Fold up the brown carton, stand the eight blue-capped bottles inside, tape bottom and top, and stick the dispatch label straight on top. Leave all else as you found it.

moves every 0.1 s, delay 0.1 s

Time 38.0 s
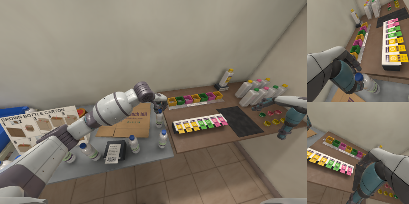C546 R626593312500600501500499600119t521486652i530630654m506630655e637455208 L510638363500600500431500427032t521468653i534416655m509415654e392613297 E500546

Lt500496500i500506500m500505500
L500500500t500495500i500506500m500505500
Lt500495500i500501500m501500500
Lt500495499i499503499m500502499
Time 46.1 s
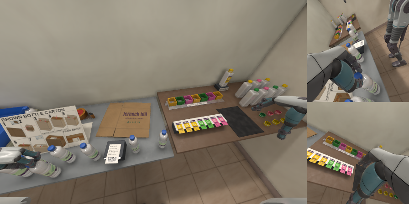C546 R626593312500600501500499600119t521486652i530630654m506630655e637455209 L348638278500600500407500463019t521462653i534423655m508421655e334520183 E500546

Li500499500m500499500
L500502501t500500499i500499500m500499500
Lt500502500i500497500m500497500
L500500500t500506500i500492500m500492500
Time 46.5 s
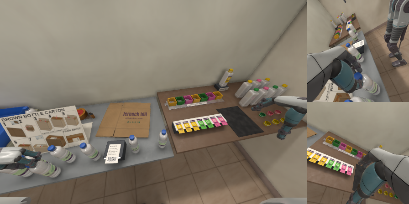C546 R626593312500600500500500600119t521486652i530630654m506630655e637456209 L348639278500600500407500463023t521464653i534422655m508419655e334520183 E500546

L500498500t501510500i499490500m501490500
L501492500t501512500i499491500m501492500
L501486500t500507500m501497500
L503480502499500500500t500501500
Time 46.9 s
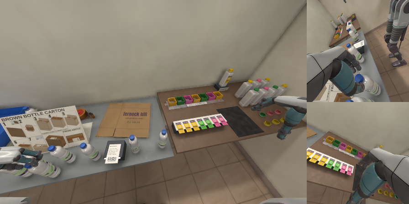C546 R626593312500600501500499600119t521486652i530630654m506630655e637456209 L348637278500600500407500463045t522475653i533411655m509409655e334520182 E500546

L508478504498501500500m500501500
L519480511496502500500t500498500
L529485517494503500500
L539492524493504500500
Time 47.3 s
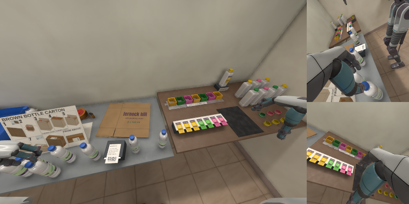C546 R626593313500600501500499600119t521486652i530630654m506630655e637456209 L354628281500600496406498465045t522475653i533410655m509410655e335517182 E500546

L545497527492504500500
L549499527492504501500
L549498527493503502500
L549498525494503502500
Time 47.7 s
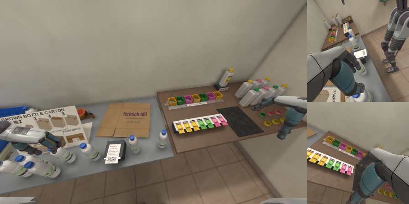C547 R626593312500600500500500600119t521486652i530630654m506630655e637455208 L373627292497599484405493471044t522475653i533410655m509410655e330522196 E500546

L550499524495503502500
L550500524496503503500
L550501524497502503500
L551503522498501503500
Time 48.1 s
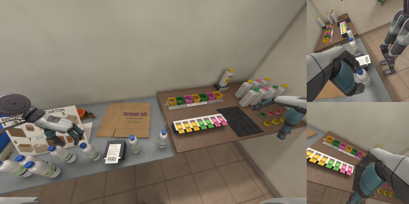C546 R626593312500600500500500600119t521486652i530630654m506630655e637455209 L394626302492597477404486476044t522475653i533410655m509410655e327534215 E500546

L551504521500501503500
L551503520501501503500
L551502519501501503500
L552501517502500503500e511528546
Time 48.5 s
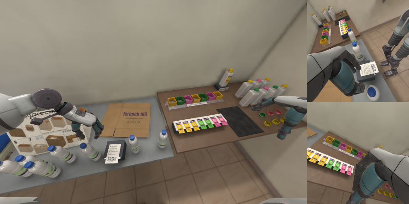C546 R626593312500600500500500600119t521486652i530630654m506630655e637455209 L416628311487596476404481478044t522475653i533410655m509410655e328548234 E500546

L552500516502500502500e513524545
L552497515503500501500
L553496514504499501500
L553498511504499501500
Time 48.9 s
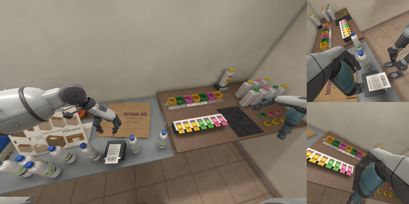C547 R626593312500600501500499600119t521486652i530630654m506630655e637455208 L439627318484596479405479477044t522475653i533410655m509410655e334560254 E500546

L553498510505499500500
L553499509505498499500
L553500507505498498500e525518538
L553500505505498497500e527517536
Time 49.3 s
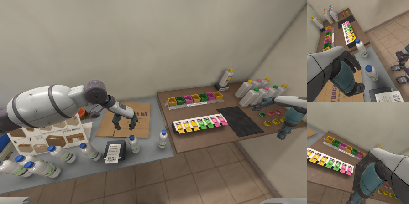C546 R626593312500600500500500600119t521486652i530630654m506630655e637455209 L462627323483597484406480473044t522474653i533410655m509410655e344570273 E500546

L553500504506498497500e529518534
L554501502506498496500e530520531
L554501500505498495500e531521528
L553501497505497494500e532522525
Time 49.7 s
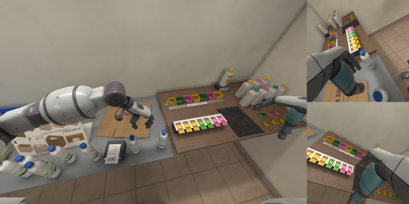C546 R626593312500600500500500600119t521486652i530630654m506630655e637455208 L485627325488599491406486469044t522474653i533410655m509410655e357578289 E500546

L552501496505497494500
L548502495505498494500
L543500496504498494500
L531500497503498495500
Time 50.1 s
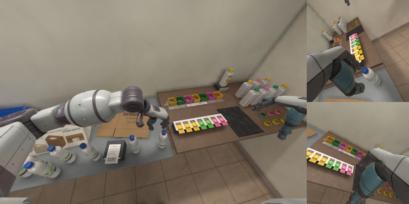C546 R626593312500600500500500600119t521486652i530630654m506630655e636455208 L507627324496600497407495465044t522474653i533410655m509410655e372587299 E500546

L520501497502499497500
L509501498
hold
hold
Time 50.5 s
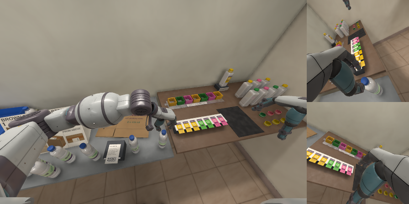C546 R626593312500600501500499600119t521486652i530630654m506630655e636455208 L515627323500600500407499463044t522474653i533410655m509410655e379592303 E500546

hold
hold
L500501501
hold
hold
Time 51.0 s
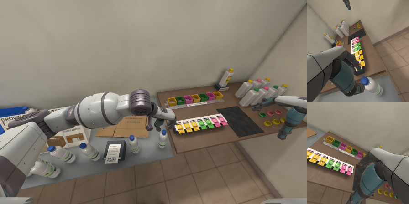C546 R626593312500600501500499600119t521486652i530630654m506630655e637455208 L515627323500600500407500463044t522474653i533410655m509410655e379592302 E500546

hold
L499505499
L499511498
L499517497
L499521497t500499500i500502500m500502500
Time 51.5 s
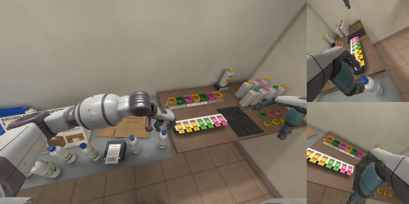C546 R626593312500600501500499600119t521486652i530630654m506630655e637455208 L515630323500600500407500463044t522474653i533410655m509410655e378593301 E500546

L499520498t500495500i500506500m500505500
L499514499m500505500
L500508499t500496500i500506500m500505500
Lt500496500i500506500m500505500
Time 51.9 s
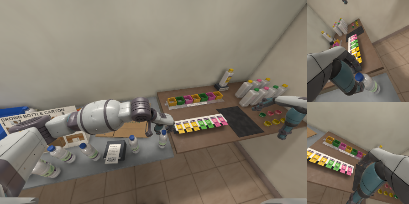C546 R626593312500600501500499600119t521486652i530630654m506630655e637455208 L514637322500600499407499463036t522471653i533415655m509414655e378597298 E500546

Li500506500m500505500
L500500500t500496500i500506500m500505500
Lt500496500i500506500m500505500
Lt500496500i500507500m500505500
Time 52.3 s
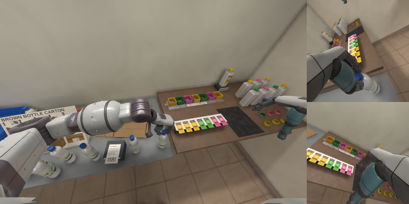C546 R626593312500600501500499600119t521486652i530630654m506630655e637455208 L514638322500600500407500463026t522467653i533422655m509420655e378598298 E500546

Lt499500500i500502500m500501500
Lt501489497i499506497m500505497
Lt502477493i498510495m499509495
Lt503470490i498514495m499513494
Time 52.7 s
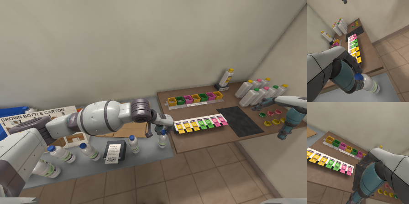C546 R626593312500600501500499600119t521486652i530630654m506630655e637455208 L514638322500600500407500463021t522466653i534425655m509423654e378598298 E500546

Li498514495
Lt503472490i497515495m500514494
Li497515495
hold
hold
